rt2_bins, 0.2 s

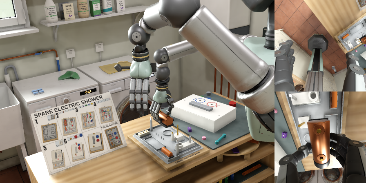R 484 -411 166, 2 1 -100, 73 69 2, 41, tips 0 -29 144, 23 29 146, 0 29 146, -23 29 146. L 485 -28 438, 0 0 -100, 0 -100 0, 126, tips 0 76 145, 23 -74 147, 0 -74 147, -23 -74 147. Base. Camera 232 1002 903, 24 -89 -38, -97 -23 -6

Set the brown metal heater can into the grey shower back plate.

0 151 149 102 128 130 133 203 128 128 128 128 128 128 128 128 128 128 128 128 128 128 128 128 128 128 0 128 128 128 128 128 128 128 128 128 128 128 128 128 128 128
